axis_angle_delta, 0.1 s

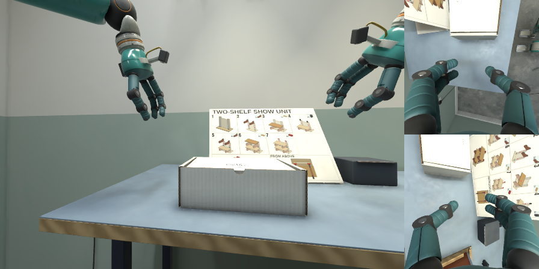R 595 -240 223, 48 40 -78, 85 2 53, 50, tips 0 -34 145, 12 33 147, -12 33 147. L 564 208 211, 21 -23 -95, -98 -1 -21, 50, tips 0 34 146, 12 -33 147, -12 -33 147. Base. Camera 182 15 152, 99 17 1, 17 -99 0

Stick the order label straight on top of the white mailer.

right position: 0.0 0.0 0.0; gripper: 5.0; thumb: 0.0 0.0 0.0; index: 0.0 0.0 0.0; middle: 0.0 0.0 0.0
left position: 0.0 0.7 0.2; rotation: -0.71 -0.56 -0.43 0.2; gripper: 5.0; thumb: 0.0 0.0 0.0; index: 0.0 0.0 0.0; middle: 0.0 0.0 0.0
base: 0.0 0.0 0.0
